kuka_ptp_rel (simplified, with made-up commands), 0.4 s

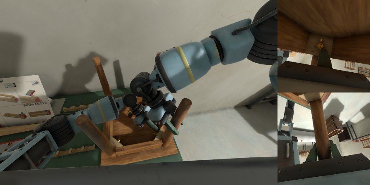R joints 136 9 -125 108 -49 99 28, 313 -155 253, -46 -61 -64, 80 -60 0, 37. L joints 75 13 -76 80 105 -67 -77, 374 -102 88, -49 -65 -59, 79 -61 1, 0. Torso joints 443. Base. Camera 170 -4 613, 66 -3 -75, -5 -100 0

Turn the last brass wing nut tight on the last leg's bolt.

R: PTP_REL {A1 0.00, A2 0.07, A3 -0.03, A4 0.00, A5 -0.05, A6 0.00, A7 -0.07}
R: GRIP(26.6)
L: PTP_REL {A1 -3.32, A2 4.80, A3 -0.79, A4 7.23, A5 -2.40, A6 2.24, A7 1.45}
